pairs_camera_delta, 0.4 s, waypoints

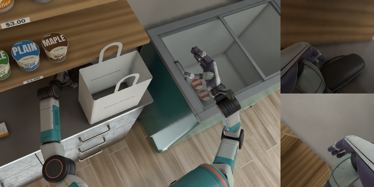R 198 -123 1015, -92 -38 -10, 34 -88 33, 93, tips 15 -10 122, 21 103 119, 4 105 123, -13 105 119, -28 101 98. L -329 -82 1301, 45 7 89, 46 84 -30, 47, tips 15 -3 122, 15 -93 121, 6 -36 86, -8 -31 78, -18 -32 70. Camera 2103, 22 -41 -89

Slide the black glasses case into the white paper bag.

R: position x=+0 y=+0 z=+0 | L: position x=-16 y=-12 z=+2 rotation rx=+1.4 ry=-3.2 rz=-2.8 grip=+3 thumb thumb_x=+0 thumb_y=+2 thumb_z=+0 index index_x=+0 index_y=-1 index_z=+0 middle middle_x=+0 middle_y=+0 middle_z=+0 ring ring_x=+0 ring_y=+0 ring_z=+0 little little_x=+0 little_y=+0 little_z=+1
